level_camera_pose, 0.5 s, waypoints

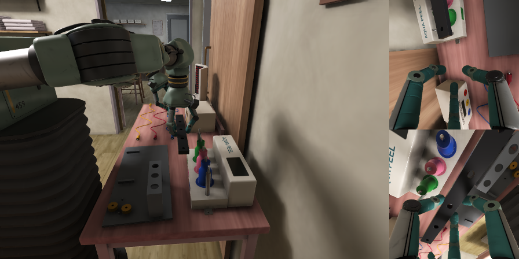R -49 288 624, -1 100 0, -99 -1 -11, 37, tips 0 -29 146, 21 13 146, -22 13 146. L -86 275 847, 55 82 -17, -79 44 -42, 38, tips 0 27 146, 23 -13 147, -23 -13 147. Base. Camera 475, 1 42 91, 100 -2 0
R488572406499600500401499489037t500500500i500500500m500500500 L478569462555582483421544458038t500500500i500500500m500500500 B500500500

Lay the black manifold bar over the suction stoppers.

R507578401500600500400500491022t500506498i499495499m501497499 L478569462555582483421544458037i499500500
